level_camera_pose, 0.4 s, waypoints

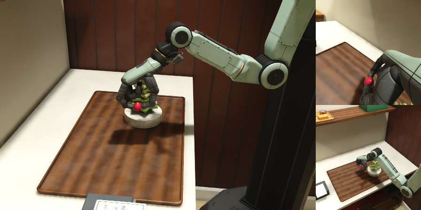R -47 490 882, 1 98 -18, -100 0 -7, 9, tips 22 35 129, 24 75 130, 8 53 77, -13 50 68. Base. Camera 624, 2 47 88, 100 -4 0
R488623471501598482400500493009t500500500i500500500m500500500r500500500 B500500500

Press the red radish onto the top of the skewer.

R489606488501598482400500492000t500502499i501495498r499502499
